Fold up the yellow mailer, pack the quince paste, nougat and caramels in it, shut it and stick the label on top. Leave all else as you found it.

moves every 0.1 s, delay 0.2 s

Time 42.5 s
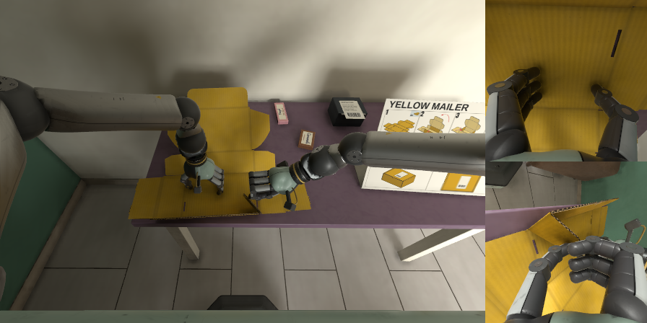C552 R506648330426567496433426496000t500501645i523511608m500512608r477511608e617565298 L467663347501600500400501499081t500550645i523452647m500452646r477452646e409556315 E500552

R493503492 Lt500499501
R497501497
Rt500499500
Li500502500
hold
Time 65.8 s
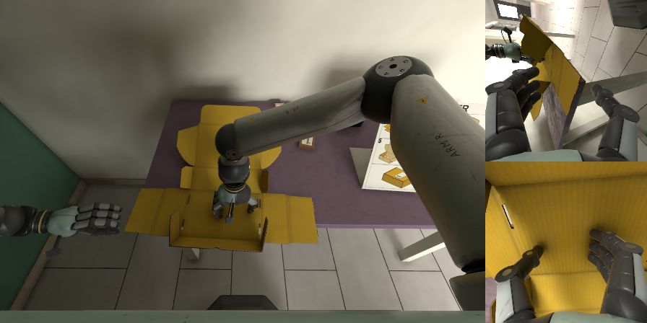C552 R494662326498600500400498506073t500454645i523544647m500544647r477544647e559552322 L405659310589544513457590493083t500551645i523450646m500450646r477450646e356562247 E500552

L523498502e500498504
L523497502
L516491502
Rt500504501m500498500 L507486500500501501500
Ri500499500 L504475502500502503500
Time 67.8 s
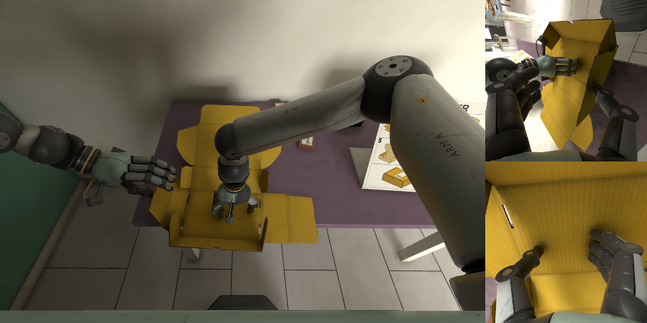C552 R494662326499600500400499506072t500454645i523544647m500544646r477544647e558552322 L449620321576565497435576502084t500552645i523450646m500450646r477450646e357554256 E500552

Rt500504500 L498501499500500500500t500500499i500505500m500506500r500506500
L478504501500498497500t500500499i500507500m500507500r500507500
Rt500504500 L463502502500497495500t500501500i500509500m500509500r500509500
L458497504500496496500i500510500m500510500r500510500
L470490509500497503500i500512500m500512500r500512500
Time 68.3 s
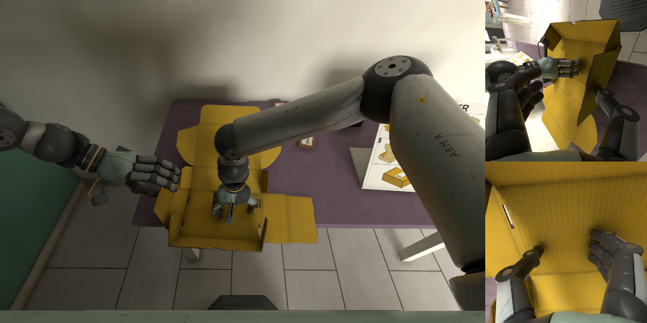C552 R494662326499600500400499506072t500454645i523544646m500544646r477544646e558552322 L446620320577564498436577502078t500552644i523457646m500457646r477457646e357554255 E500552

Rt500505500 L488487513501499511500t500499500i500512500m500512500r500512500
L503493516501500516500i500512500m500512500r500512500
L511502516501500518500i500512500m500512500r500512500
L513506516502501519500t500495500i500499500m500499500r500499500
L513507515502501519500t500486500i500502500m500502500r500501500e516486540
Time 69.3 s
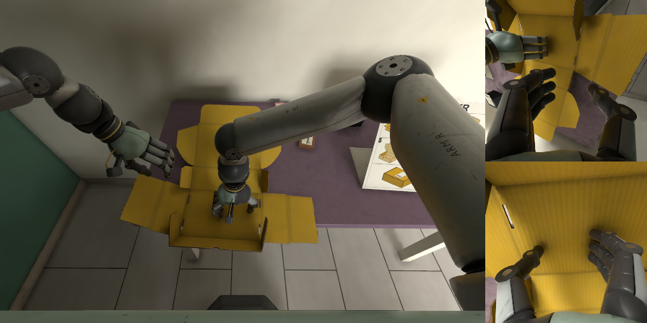C552 R494661326498600500400498506072t500455645i523544647m500544647r477544647e558552321 L445622337532595502405532504050t500544645i523477647m500477646r477476646e370543284 E500552

L514508514501501519500t500488500e546470541
L511506512502500516500t500488500e542472531
L507505509501500512500t500488500e533480521
L504502504t500493500i500501500m500501500r500501500e521489512
Rt500503501 L502500501500500502500t500489497i500506498m500507498r500506498
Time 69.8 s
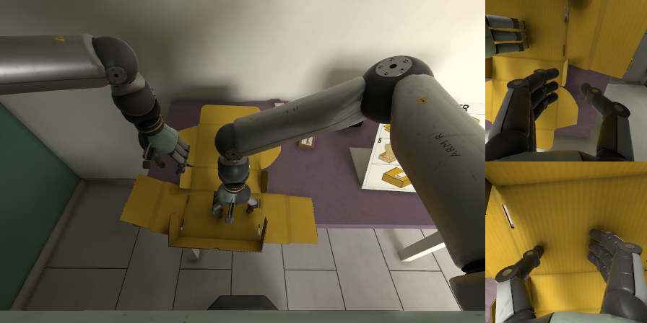C552 R494662326498600500400498506072t500455645i523544647m500544647r477544647e558552321 L450627344502600504400502506032t500530645i523480646m500480646r477480646e391531302 E500552

Ri500499500m500498500 Lt500499500i500499500m500500501r500500501
Rr500499500 Lt500497500i500499500m500499500r500499500
L501502499t500496499i500501500m500501500r500501500
L501513500t500500501i500499501m500498500r500499500
L500524501t500498500i500501500m500501500r500501500
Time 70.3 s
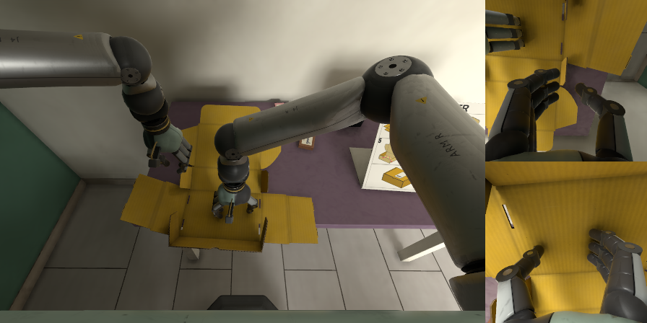C552 R494662326498600500400498506072t500455645i523543647m500544647r477543647e558552321 L450627344500600504400500506024t500523644i523481646m500481646r477481646e393530303 E500552

Rt500503500i500500499r500500501 L501532502t500497501i500501501m500501501r500501501
Rr500500501 L501534502t500496499i500502500m500503500r500502500
Rr500501500 L501532501t500500501i500501500m500501500r500501500
Ri500501500 L502526501t500500501
L502520500t500494498i500504499m500504499r500504499e506509505
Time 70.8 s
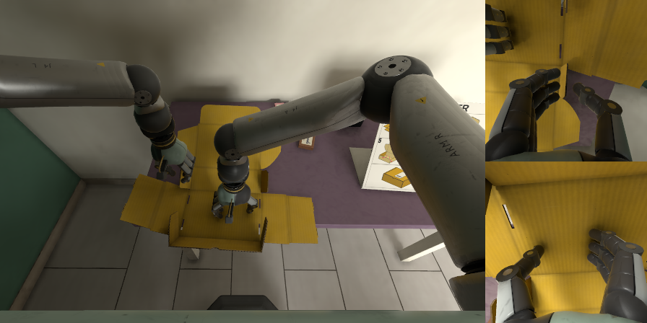C552 R494662326498600500400498506072t500455645i523543646m500544647r477543647e558552321 L450644345500600503400500506019t500520644i523483647m500483647r477483646e395540307 E500552

Rm500498500 L502514500t500499500i500501500m500500501r500500501
Rt500502500 L501507499t500499500i500500501m500499500r500500501
Li500498501
Li500499500m500499500r500499500
Lt500499500i500503499m500502500r500503499
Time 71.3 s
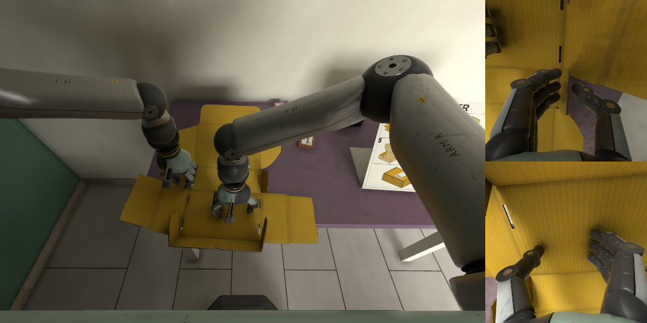C552 R494661326499600500400499506072t500455645i523544646m500544646r477544646e558552321 L451650345500600504400500506018t500518645i523483647m500483647r477483647e396542308 E500552

Lt500495500i500506499m500505500r500506499
Li500505500
Rt500501500 Li500504500m500505500r500505500
Lt500495500i500504500m500505500r500504500
Lt500495500i500505500m500505500r500504500
Rr500501501 Lm500505500r500505500
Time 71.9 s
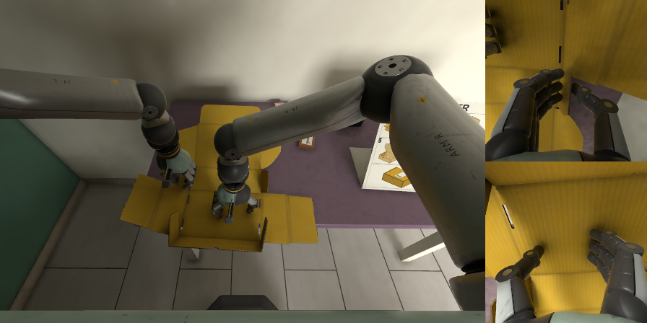C552 R494661326499600500400499506072t500455645i523544646m500544646r477543646e558552321 L451650345500600504400500506009t500514645i523489646m500488647r477489646e396542308 E500552

Lt500501500i500505500m500505500r500501500
Lt500497499i500501500m500501500r500502499
Rt500501501r500502501 Lt500489495i500504498m500504498r500506497
Lt500480490i500507496m500507496r500510495
Lt500479489i500508496m500510495r500512495
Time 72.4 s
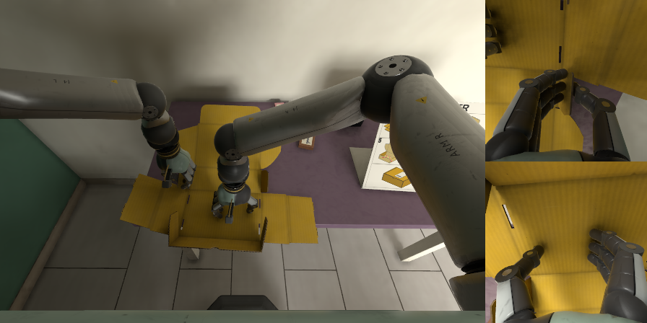C552 R494661326498600501400498506072t500455645i523544646m500544646r477543646e558552321 L451650345500600504400500506002t500512645i523494646m500493647r477491647e396542308 E500552

L500499500500500500500t500481490i500508496m500511495r500513495
L500499500
L500499499
Rt500500501 L502501491502500500500
L503502483504500500500
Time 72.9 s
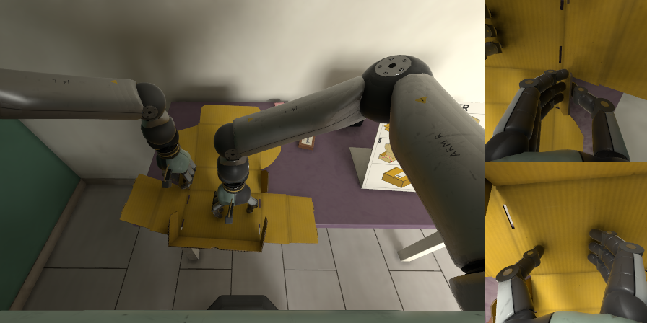C552 R494661326499600501400499506071t500455645i523544646m500544646r477544647e557552321 L451650345501600504400500506000t500509644i523495645m500493646r477491647e396542308 E500552

Rt500499500 L503505478504500500500
Rr500502500 L502509478504500500500
L501512480504499500500
L500515481504499500500
L499516484503500500500
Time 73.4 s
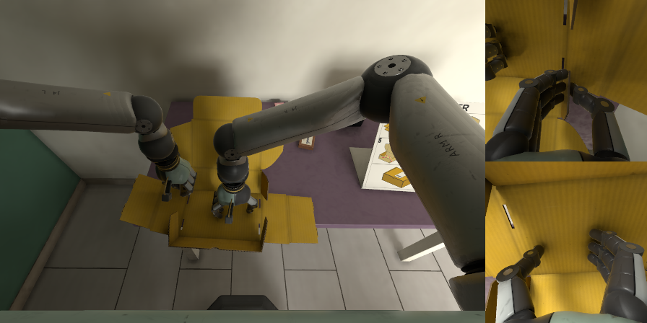C552 R494661326499600501400499505071t500455645i523544646m500543647r477543647e557552321 L452652338501599511400500507000t500509644i523495645m500494646r477492646e392544306 E500552

L499516488502500500500
Rm500500501r500503501 L499514493
L499512496
hold
Rt500499500
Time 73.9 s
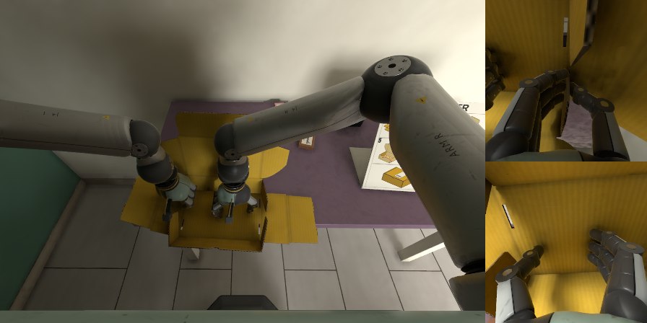C552 R494661326499600501400499506071t500455645i523544646m500543647r477543647e558552322 L452659332501598518400500507000t500509644i523495645m500494646r477492646e390550305 E500552

hold
Rt500498500
L499505500500499501500
Rm500501500 L500506500500498504500
R502504499r500504500 L500508500499498508500e524500516
R502492497 L501510500499498509500e529502519
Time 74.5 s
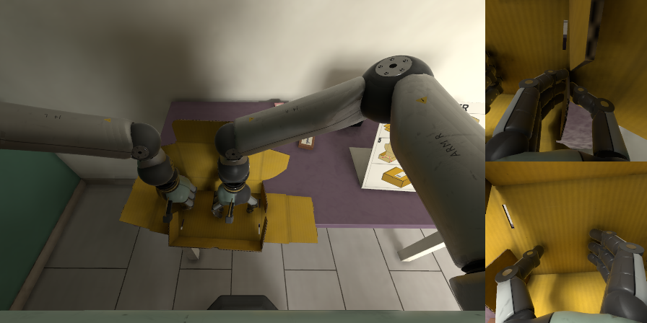C552 R494661326498600501400498506071t500455645i523544646m500543647r477543647e558552322 L452660332500598519400499506000t500509644i523495645m500494646r477492646e391550306 E500552

R502477495t500498501 L501511500500498509500e528504516
R500460493t500500501r500499500 L500510499500498506500
R500452491499501500500t500498500i500502501m500503500r500500499 L499509499
R502452491498503502500t500495500i500506501m500506500r500503500e515470496
R506457491497505504500t500492500i500509501m500509500r500507500
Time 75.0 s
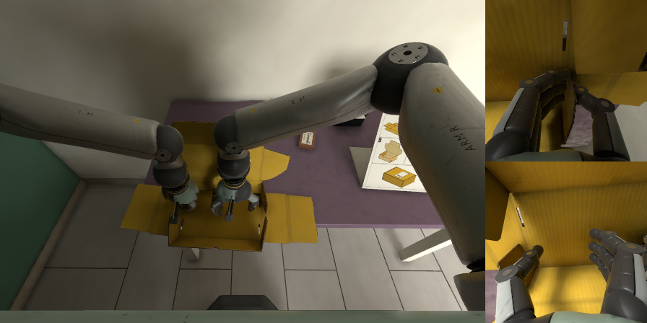C552 R494649324498600501400498506073t500453645i523544646m500544647r477546647e561542321 L452660332488597519401487504000t500510644i523496644m500494645r477493646e401548312 E500552

R512473494494508507500t500489500i500511500m500511500r500510500
R516487496492511510500t500490500i500509500m500509500r500509500
R517497497492513511500i500506499
R517500498492513511500
R517501498491513511500
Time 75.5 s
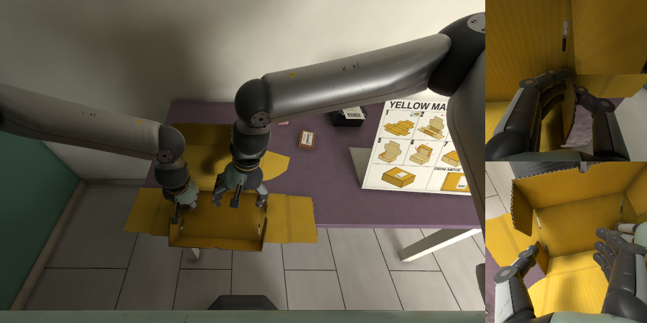C552 R499633320485599493403487521096t500443646i523556647m500556647r477556647e582540317 L452661332487597519401487504000t500510644i523496644m500494645r477493646e401549312 E500552

R517500497492512511500
R517500497492512511500
R517501498492513511500
R516501498492513511500
R516501497492512511500
